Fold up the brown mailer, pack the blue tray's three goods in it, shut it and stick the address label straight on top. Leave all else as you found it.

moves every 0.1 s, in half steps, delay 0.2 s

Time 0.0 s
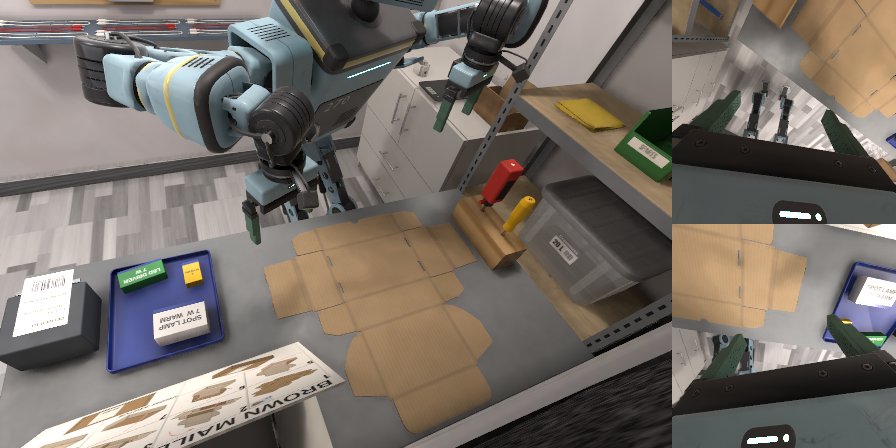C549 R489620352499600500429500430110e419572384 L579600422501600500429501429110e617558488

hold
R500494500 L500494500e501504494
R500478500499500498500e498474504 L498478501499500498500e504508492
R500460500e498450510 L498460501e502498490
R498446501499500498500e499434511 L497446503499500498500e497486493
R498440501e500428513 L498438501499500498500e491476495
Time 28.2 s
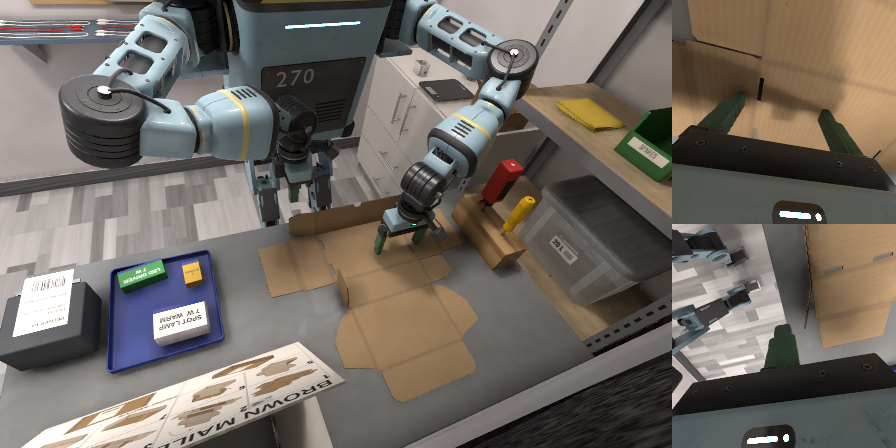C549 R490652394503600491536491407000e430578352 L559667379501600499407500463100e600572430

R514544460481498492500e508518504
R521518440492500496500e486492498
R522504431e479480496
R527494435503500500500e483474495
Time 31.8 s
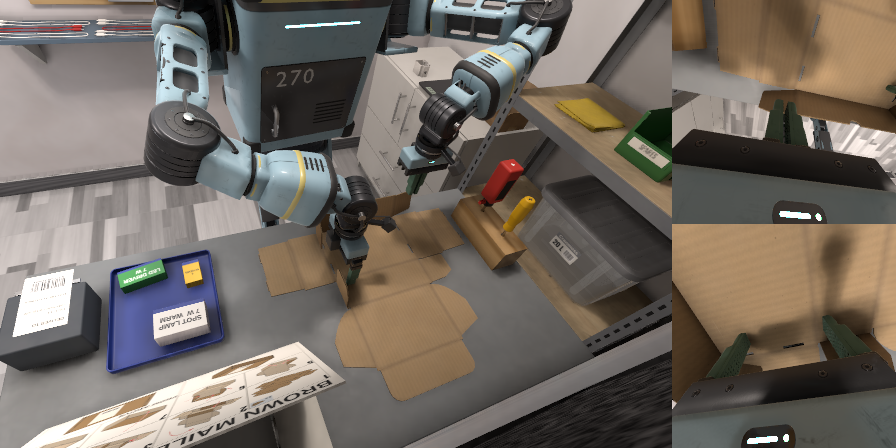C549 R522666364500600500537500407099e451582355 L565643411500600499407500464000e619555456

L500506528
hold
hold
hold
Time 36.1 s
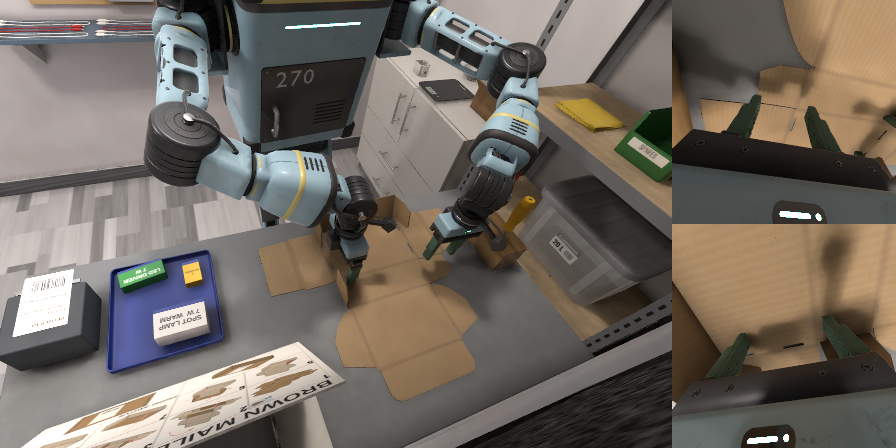C549 R522666364500600500537500407099e451582355 L584657368490599497407490464060e609577439

hold
Le499490498
Le496480495
L500500497e494474492
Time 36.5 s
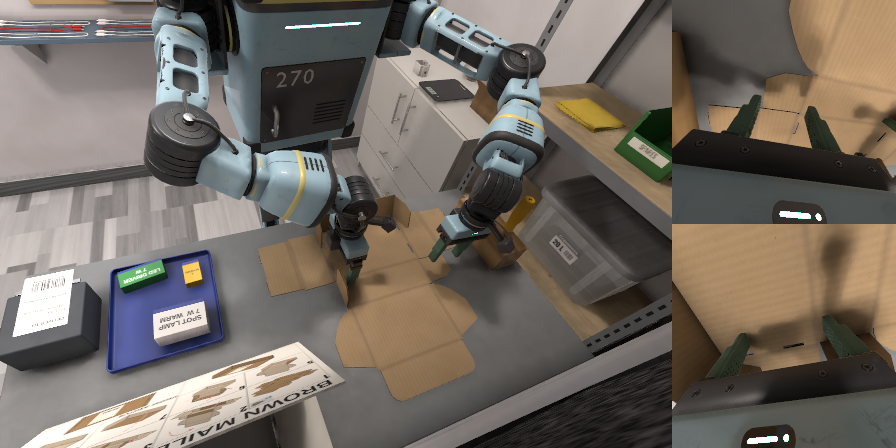C549 R522666364500600500537500407099e451582355 L584657368490599497407490464060e609576439

Le491470489
Le491472489
hold
hold
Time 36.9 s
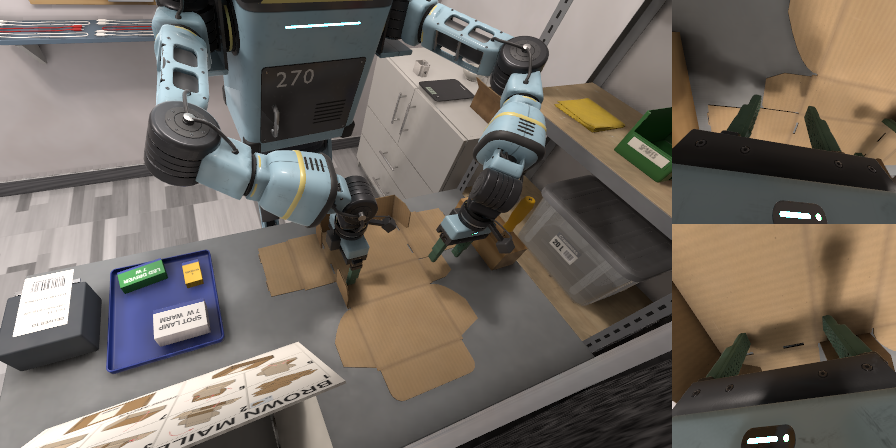C549 R522666364500600500537500407099e451582355 L584657368490599496407490464060e607570437

L503506500
L504528502
L504550502500498500500
L501552502e492526493
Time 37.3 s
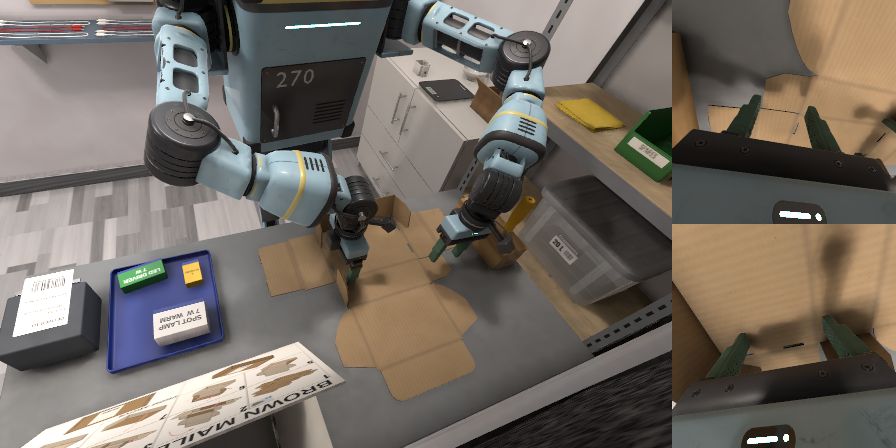C549 R522666364500600500537500407099e451582355 L584658368490599496407490464060e607571437

L499538498e492516493
L489518493e491508492
L482508494e491504489
L482508494
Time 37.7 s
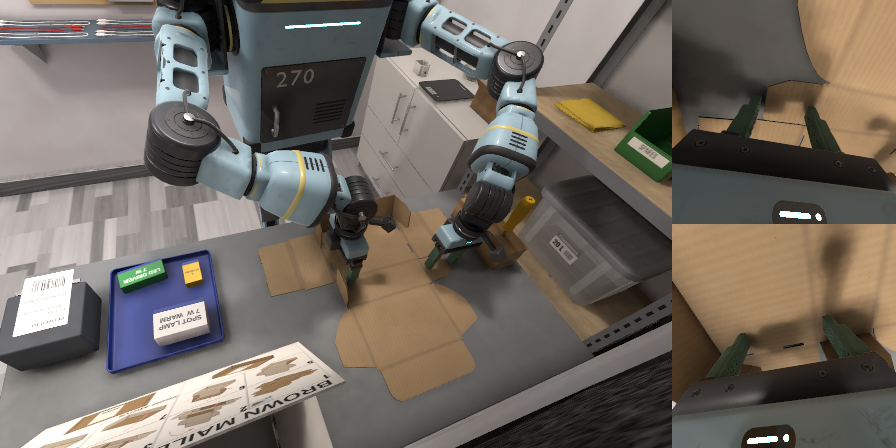C549 R522666364500600500537500407099e452582355 L584666368491599496408490463060e605575435

L486506496
L489494496
L488478494
L481460492
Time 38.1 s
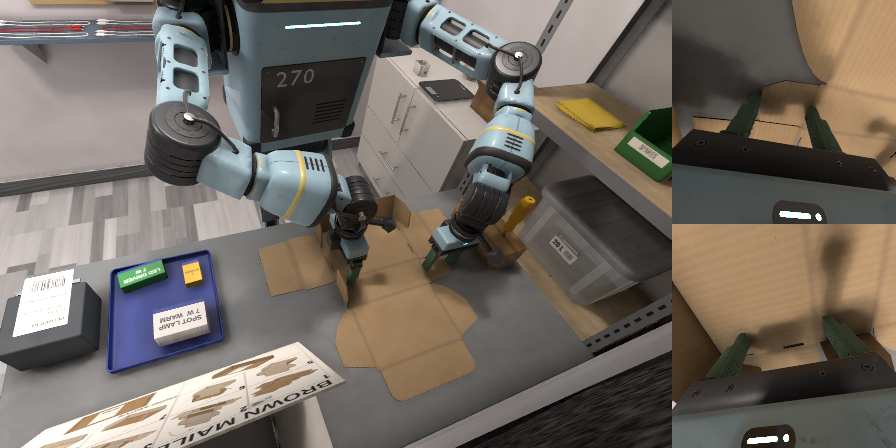C549 R522666364500600500537500407099e451582355 L583666368492600497408492463062e605574434

L478456492
L493480498
L512512506
L519538508
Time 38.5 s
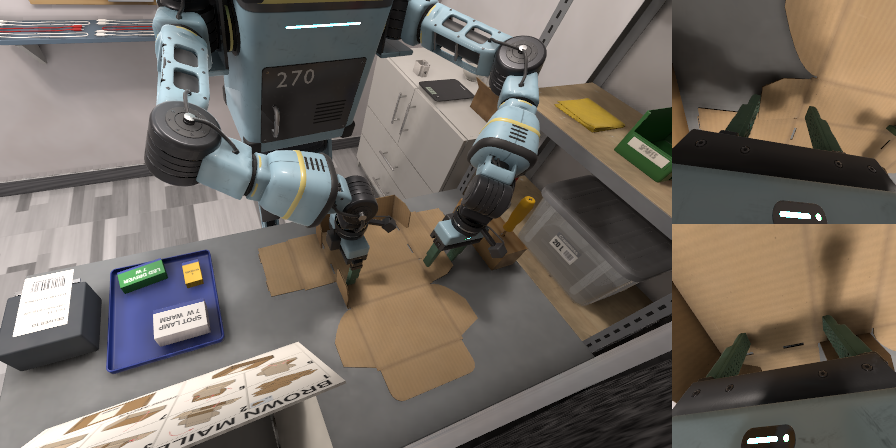C549 R522666364500600500537500407099e451582355 L582659367492600496408491463061e606571435

L515542503e500520500
L497526497
L482498491
L472466487
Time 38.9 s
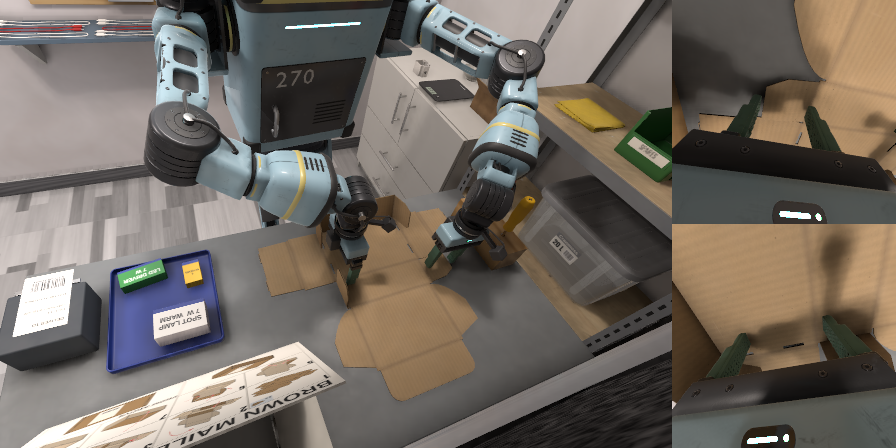C549 R522666364500600500537500407099e451582355 L584666368490599496408490463060e606575435

L458444483
L435444473
L416466465498502504465e462482466
L416502465e455502460
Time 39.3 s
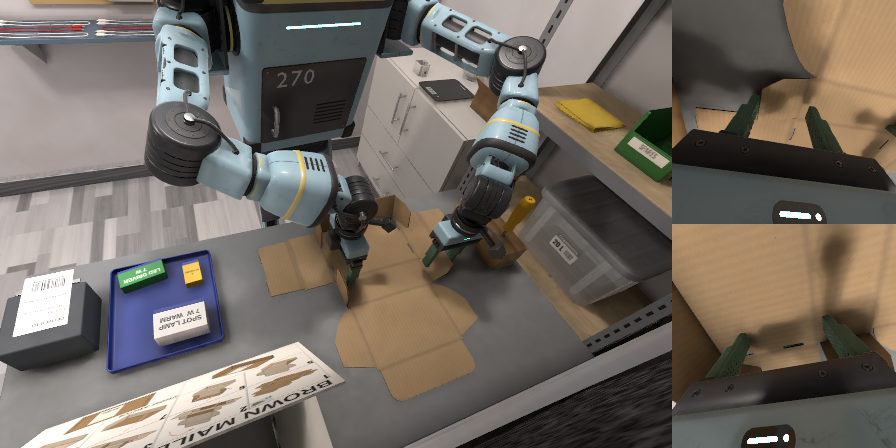C549 R522666364499600500537500407099e451582355 L579657366492600496408491463062e603569433

L429526470500500503469e453518461
L448554480
L467560485
L487540493
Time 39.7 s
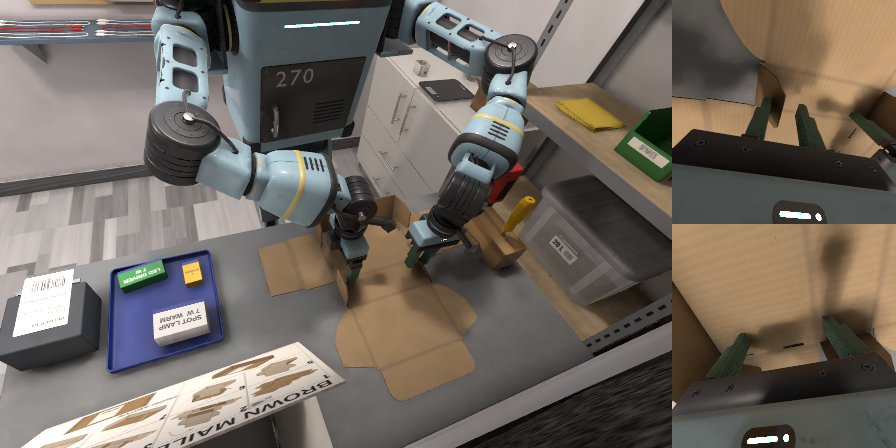C549 R522666364500600500537500407099e451582355 L562659360490599496408489463025e593572425

L499510498500500500513
L508480501
L519452505500500500504
L528430506
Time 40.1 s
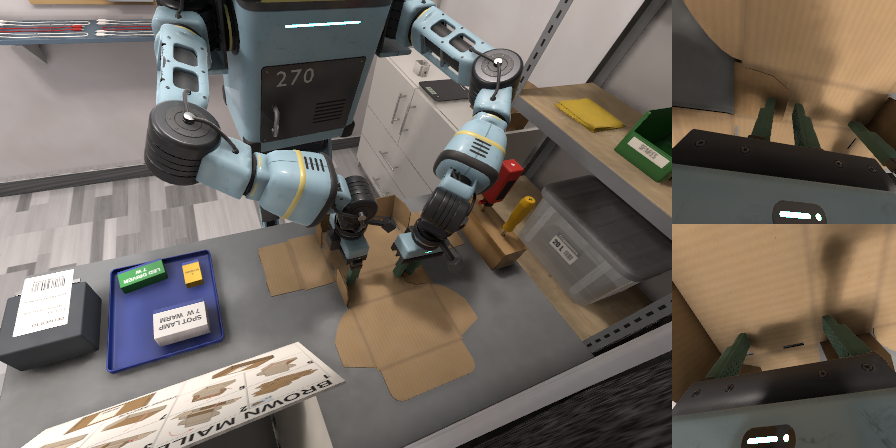C549 R522666364500600500537500407099e451582355 L560664359490599496407489464037e592575424

L533430509e528452521
L544442510506500501500
L552460507513500500500
L547482501521502501500
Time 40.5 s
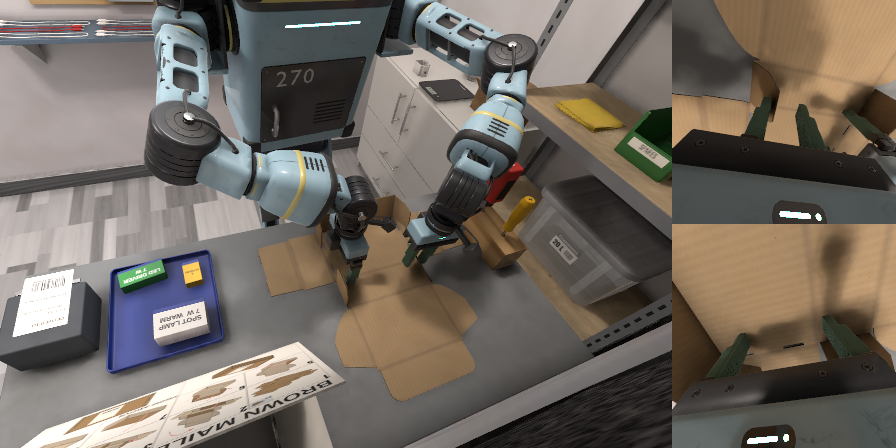C549 R522666364500600500537500407099e451582355 L566650360490599496408489463034e598565429

L534498498528502500500
L525506496531502500500
L521506494530502502500
L512504496518502501500
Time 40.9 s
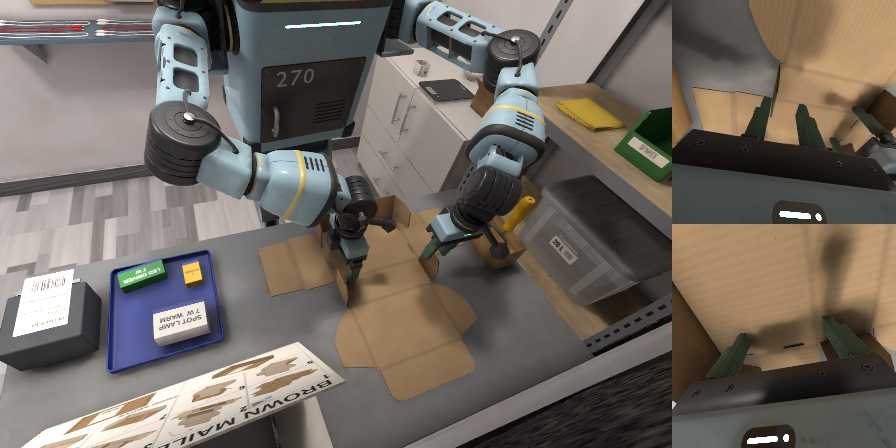C549 R522666364500600500537500407099e451582355 L575646361490599513407496463034e593569424

hold
L504502499502500499500
hold
hold
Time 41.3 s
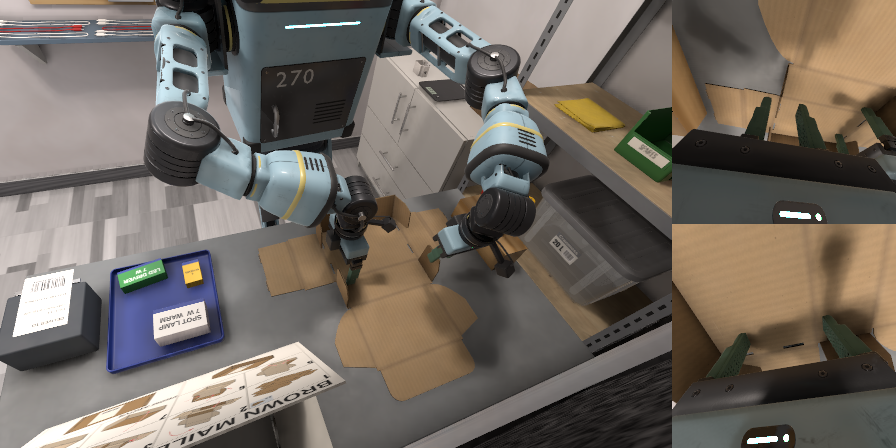C549 R522666364500600500537500407099e451582355 L577647360490597524407500463034e587572421

L498526504
L496552511
L497564513
L498556510500500500466e501522502
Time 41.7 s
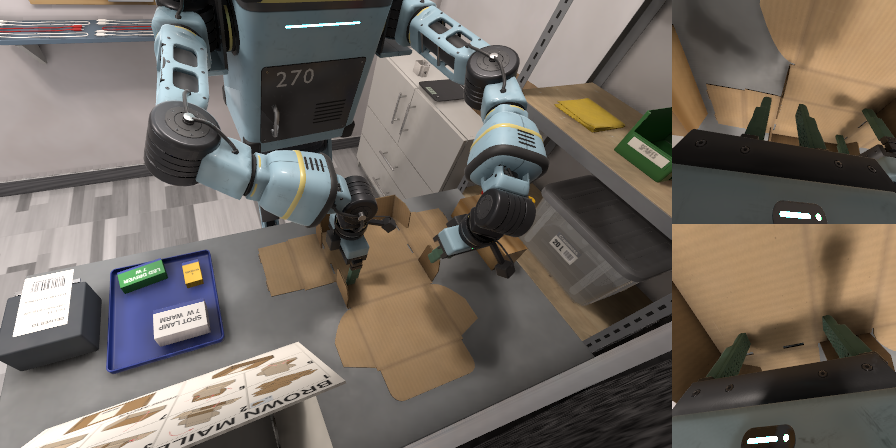C549 R522666364500600500537500407099e452582355 L576650361490597524407500463034e587575421

L499534506e500510500
hold
hold
hold
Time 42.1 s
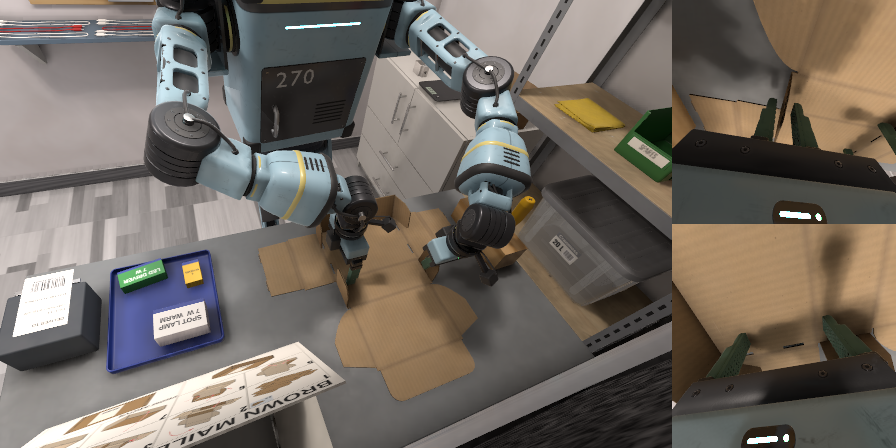C549 R522666364500600500537500407099e451582355 L576660363490597524407500464006e587578421

hold
R495526509500500500460
R495492509500500500460
R496454508500502500460 L503500500499500498500
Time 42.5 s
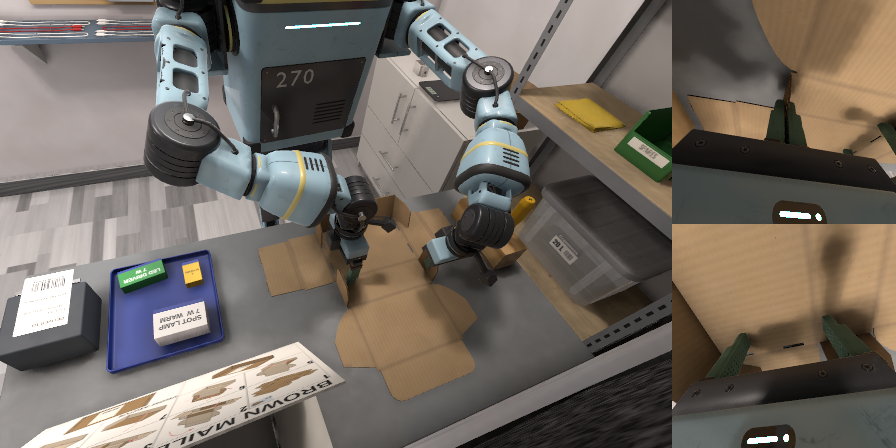C549 R522666364500600500537500407099e451582355 L576660363490597524407499463002e587578421

R501420502500508500460 L501498504487500493500
R499416498501518502472e489450496 L498494507474500487500
R498436494505536503500e493462498 L494494512469500487500
R497456487508552507500 L494496512467500488500
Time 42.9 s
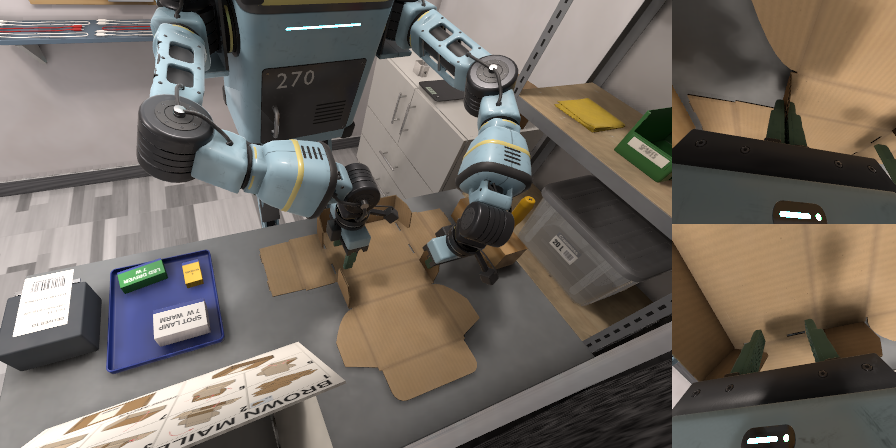C549 R522655365499600500533500406041e449575354 L576659363494598518407500463002e593573425

R496472483509562508500 L494498512467500488500
R498476478508568509500 L496498511467500488500
R498482478508568509500 L496498514469500487500e529482530
R497486477509568511500 L494500515467500485500e531498532
